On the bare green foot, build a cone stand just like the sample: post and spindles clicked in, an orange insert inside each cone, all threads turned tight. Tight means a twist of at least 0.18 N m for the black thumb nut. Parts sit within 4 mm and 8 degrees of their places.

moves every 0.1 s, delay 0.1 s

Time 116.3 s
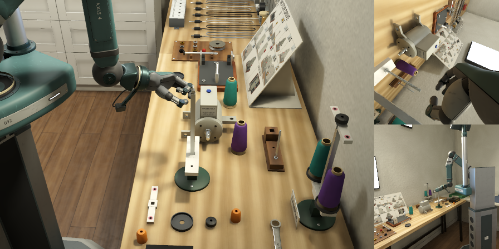C537 R504653484584540464537507593009t518530608i518564610m506543574e441539472

Rt501471517i497532516
Rt498465512i499535508
Rt498472503
Rt497485499i501510498
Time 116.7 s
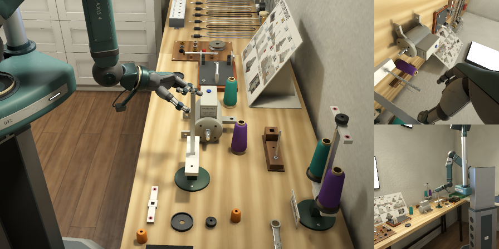C537 R504653483584540464537507593064t516495625i515603625m506543574e441539472

Rt499493498
hold
R500499500501501501500t500509501i500495501
R501492503506503504500t500515502i500488502
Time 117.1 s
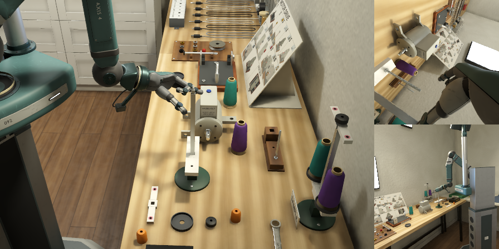C537 R504653484584541464537507593069t515489623i515604624m506543574e440539472

R503484506512505507500t500514501i500487501
R505479510515506508500i500493499
R508478512515506509500
R513479513515507509500i500494499
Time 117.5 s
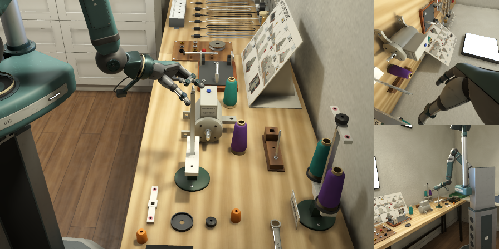C537 R506646487575557467544494590047t516505626i515590626m506543574e431531470

R516480512515507509500t500501498i500489500
R520482510514508508500t500509499i500488500
R523485508514509508500t500512500i500489500
R526487505514509508500t500511500i500488500
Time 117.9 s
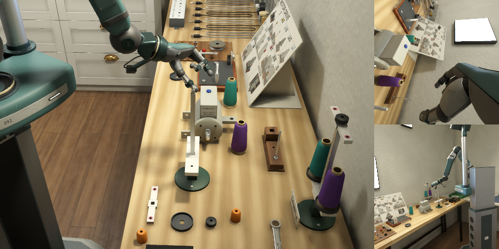C537 R515639492562574473558481579032t515513624i515575626m506543574e425527468

R527489504513510508500t500510500i500488500
R528493502513510508500t500509500i500494500
R529495501513511507500t500509500i500495500
R529498499513511507500i500499500
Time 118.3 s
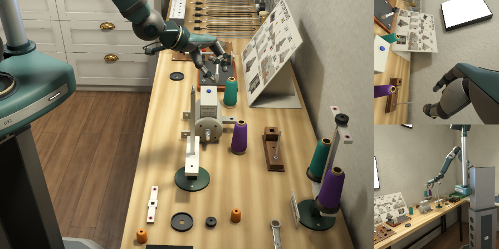C537 R525636493550584478570476567018t515522624i515567626m506543574e428528468

R529500498513511507500t500502500i500493499m500500499
R529503497513511505500t500503500i500498500m500501500
R529505495513512502500t500502500i500498500
R528508494514512500500t500506499i500496499m500500499
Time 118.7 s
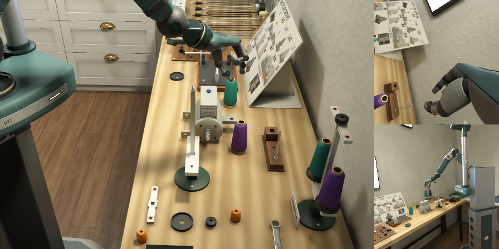C537 R537638493539591488582471549012t516526624i516563626m506544574e435533468

R527510494514511499500t500503500i500501500m500500501
R526512493514511499500
R526514492514511499500m500500501
R525516492514511501500
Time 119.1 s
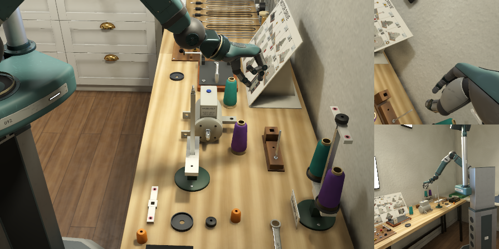C537 R549643491539592500589463527010t516529624i516564625m506544575e444541467

R524518491514511503500
R523520491514511505500
R522521492513511506500
R520522492513511507500
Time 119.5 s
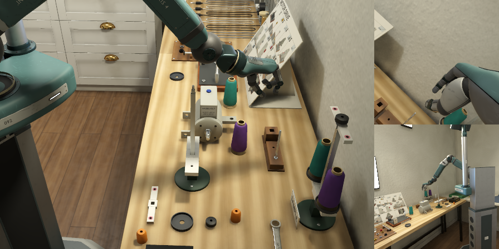C537 R558651488533594513594467505010t516529625i516564625m506544575e453550466

R518523492512511508500
R515525493511511509500
R513526494510511510500
R510527495510511511500
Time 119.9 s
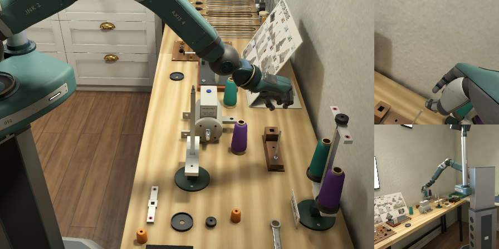C537 R565662486522594525597481484010t516529625i516564625m506544575e459561466

R508527496510511510500
R506527496509511509500
R504524497508509508500
R502514498504505505500
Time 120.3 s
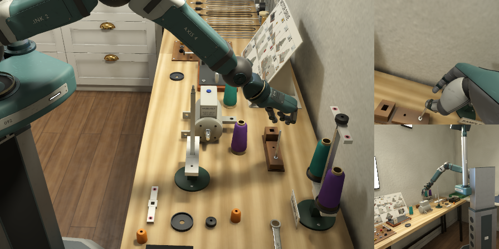C537 R567674486513593534595498468010t516529625i516564625m506544575e464571465

hold
hold
hold
R499510499
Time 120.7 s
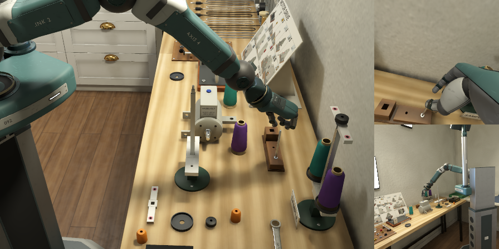C537 R568675485512593535594500467010t516529625i516564625m506544575e465572465

R499519499501501500500
R500522499
R500518499500500499500
R499511500
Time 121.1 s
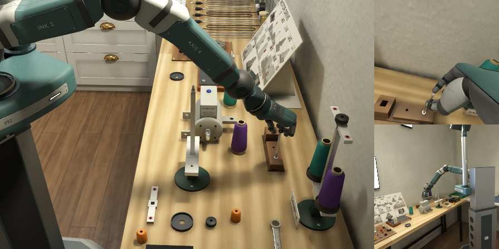C537 R567683485513593535594500466010t516529625i516564625m506544575e466577465

R500503500
hold
Rt499506500i500495500
hold
Ri500494500
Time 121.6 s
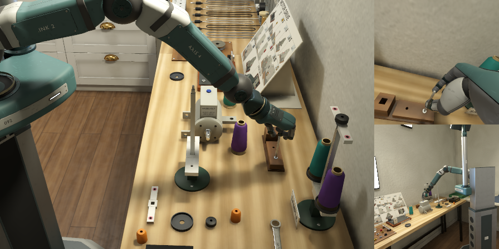C537 R567684485513593535594500466006t515532625i516562626m506544575e467578465

Rt500505500i500494500
Rt500505500i500494500
Rt500505500i501494500
R500499500t500502500
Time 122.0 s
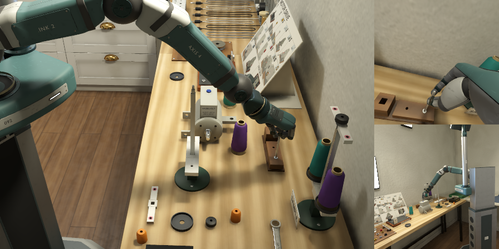C537 R567684485513593535594500466000t515537625i516556626m506544575e467578465

R500495500t501504498i501494498m500500499
R499490500t501509496i501491496m500500497
R499485500
R500484500t501510497i501492497m500500497
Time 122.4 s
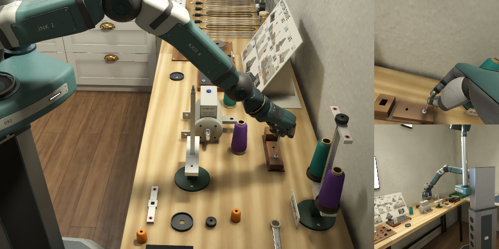C537 R567681485513593535594500466000t515538624i516554626m506544573e466575465

R500489500m500500497
Rm500500497
hold
Ri502490497m500500497
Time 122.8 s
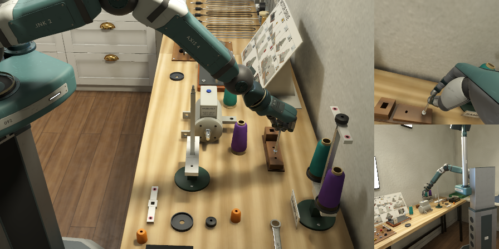C537 R567677485513593535594500466000t515538624i516554626m506544569e465573465

R498498499
R489491494500501500500
R477483488m500500497
R465477483500502500500
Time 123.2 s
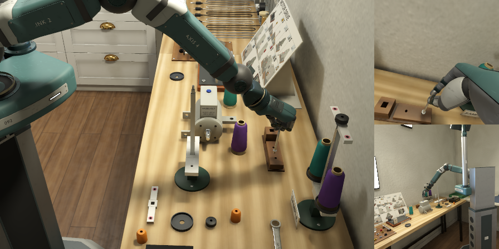C537 R563674483513593535594499465000t515538624i517554626m506544566e463567464

R458477479500503500500
R455477475500504500500m500501498
R455478474500504500500
R454481474500504500500
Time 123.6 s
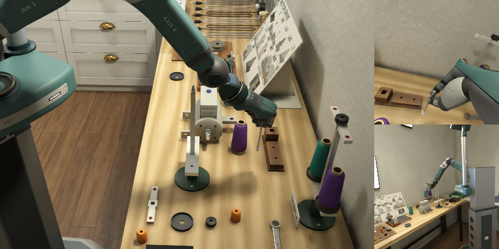C537 R547665474516592535592499461000t515538624i517554626m506545564e452549459

R453485475500504500500
R450490476500504500500
R448495478500504500500
R447499480500504500500
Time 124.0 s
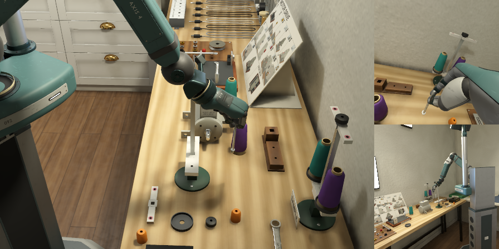C537 R524659462520592533589497455000t515538624i517554626m506545563e441537455

R449501482500504500500
R456504485500504500500
R467506489t502509498
R482505494
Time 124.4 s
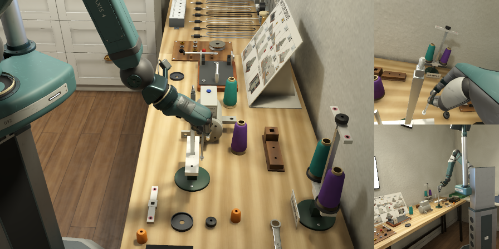C537 R507660456522592532587497450000t515538624i517554626m506545563e435532452

hold
R499501499500500501500
hold
R500500499500500500500
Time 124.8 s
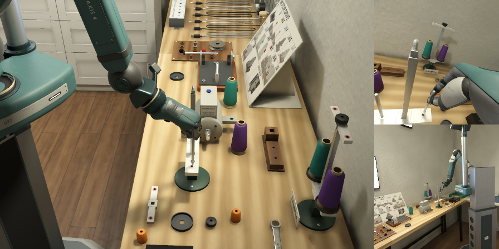C537 R504661455521592532586497450000t515538625i517554626m506545563e435532452

R499501499
R498503499
hold
hold
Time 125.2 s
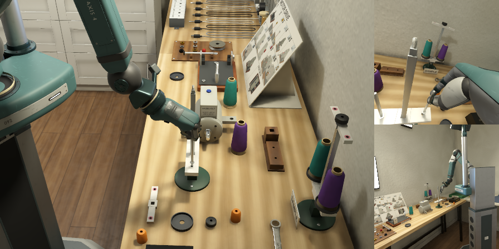C537 R504662455521592531586497450000t515538625i517554626m506545563e436533452

hold
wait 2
R500500501
hold
hold
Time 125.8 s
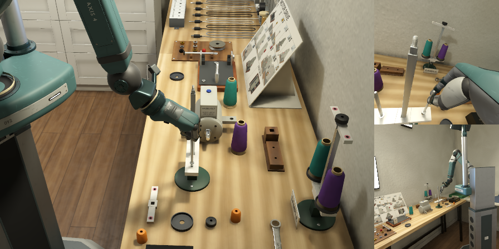C537 R504662455522592532586497450000t515538625i517554626m506545563e436533452

hold
R500501500
R500502500
R500503500
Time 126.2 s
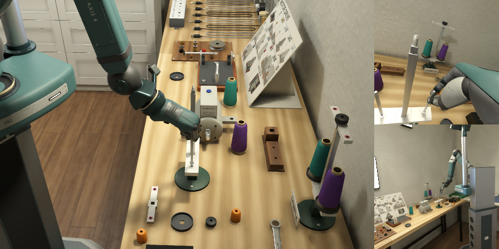C537 R504662455521592532586497450000t515538625i517554626m506545563e436533452

R500503500
R500503500t503509497
R499503500
R499503500
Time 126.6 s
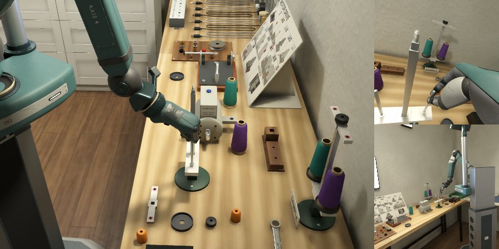C537 R504664455522592532586497450000t516538625i517554626m506545563e437534452

R500503500
hold
hold
hold
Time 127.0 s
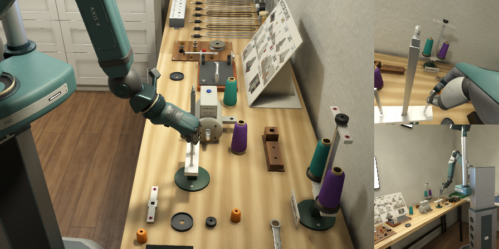C537 R504665455521592532586497450000t516538625i517554626m506545563e438535452

Rt501507498i501493498
Rt500502499i500498499
Rt500499500i500501500
Rt500497500i500503500
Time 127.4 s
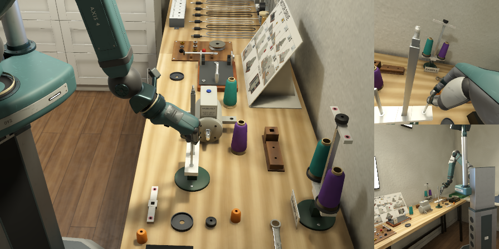C537 R504665455521592532586497450000t516537625i517556626m506545563e438535452

Rt500495500i499505500
Rt500491500i499509499m500498503
Rt500495499i499507499m500498505
Rt499498500i499504500m500499508
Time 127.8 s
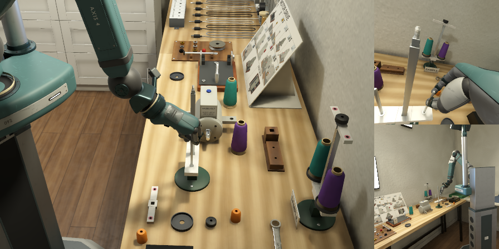C537 R504664455522592532586497450008t516530625i516563625m507543566e438535452

R499499499
R498491498m500500504
R498483497500501500500i500499500m500500502
R497481497m500500502
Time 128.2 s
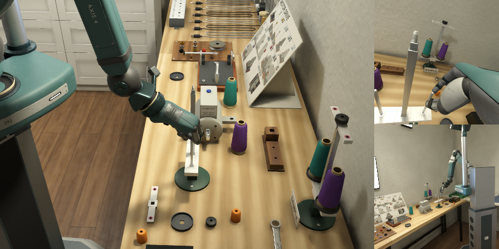C537 R503661454522592531586497449008t515530625i515564626m507543572e435532452

R498483497m500500502
R499490498
Rm500501501
R500500500
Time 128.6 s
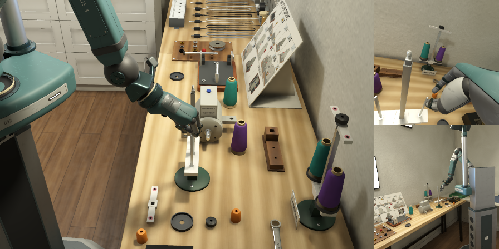C537 R503656454522592531586497449008t515530625i515563626m507543574e430529452

hold
hold
Rt515507499i499513501m499499504
Rt539523491i500539497m498509530
Rt548541476i504563484m496551551
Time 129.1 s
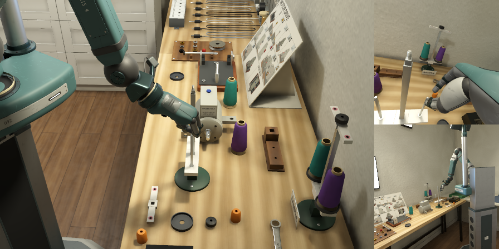C537 R503656454522592531586497449008t532537624i515578627m506543583e430529452

Rt535553461i508560476m496596532
Rt504554456i509541475m500595500
Rt491536469i508519485
Rt491516486i504505496
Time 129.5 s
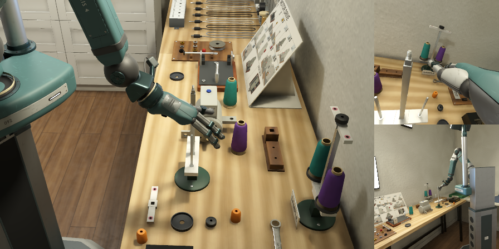C537 R503656454522592531586497449029t563598578i524640601m504644611e430529452

Rt496502500i499492508m500501499
Rt498486510i492461525m499463517
Rt489471514i491430526m500414505
Rt476458508i495425515m502406470
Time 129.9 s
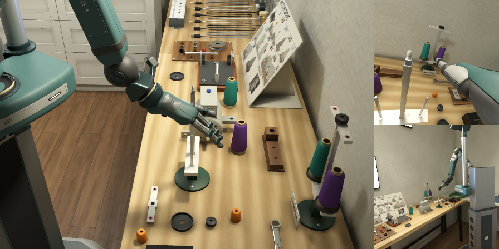C537 R503656454522592531586497449001t555590586i518605624m503606625e430529452

Rt467456495i499443501m503438450
Rt476470494i501472496
Rt486482497m501496485
Rt494496498i501495499m500499496
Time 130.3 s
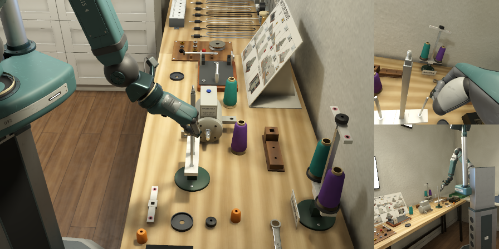C537 R503656454522592531586497449000t524547583i517551625m506544576e430529452

R500498500500500499500t498498498
R499489500496496496500t498498499
R498479500492493494500t499498499
R500473501490491491500
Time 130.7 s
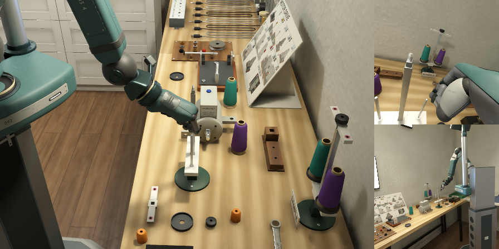C537 R503652453525593527588490454000t521544581i518547624m506544575e426527452

R504474504489490490500t500500499
R512480509489489491500
R516490512489488493500
R509509509488489497500
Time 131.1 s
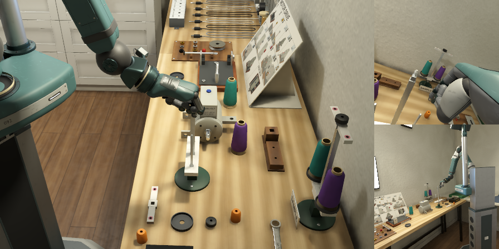C537 R507644456534593517592472471000t521544581i518547624m506544575e423525454

R498525504487489499500
R491530500488491500500
R490526498490493500500
R493515499
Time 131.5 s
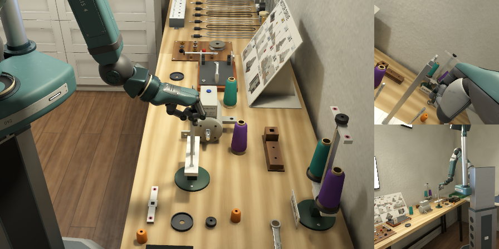C537 R505654456533594505594468489000t521544581i518547624m506544575e433531454

hold
R499500500500500500500
hold
R500501499
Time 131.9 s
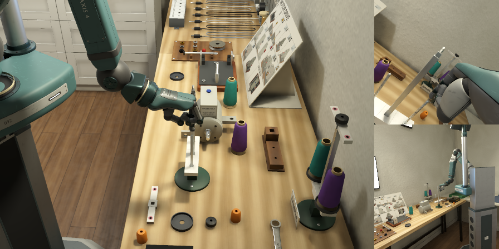C537 R504656456533594504594467490000t521544581i518547624m506544575e434531454

R500505499
R501508498
R500508497500501500500
R499507497
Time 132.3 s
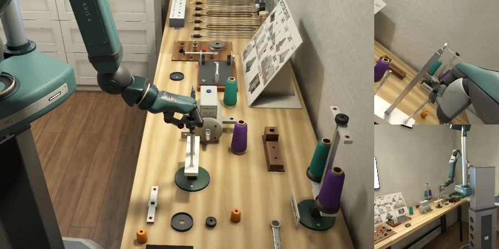C537 R504658455533594503594467490000t521544581i518547624m506544575e436533453

R498506497
R498506497
R498508498
R499511499i499502501
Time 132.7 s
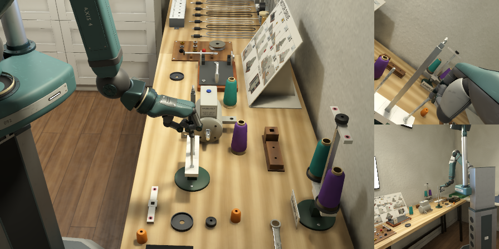C537 R503660454534594503594466489000t521544581i518547624m506544575e438534453

R499514500500500501500
R499516500
R499516500
R499516500
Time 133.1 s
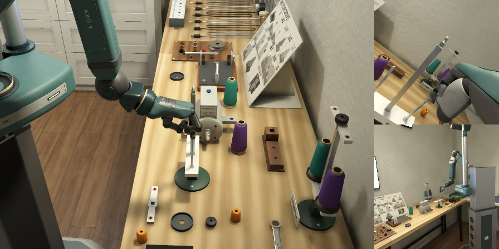C537 R503660454535593503593465489000t521544580i517550625m506544575e439535453

hold
hold
hold
hold
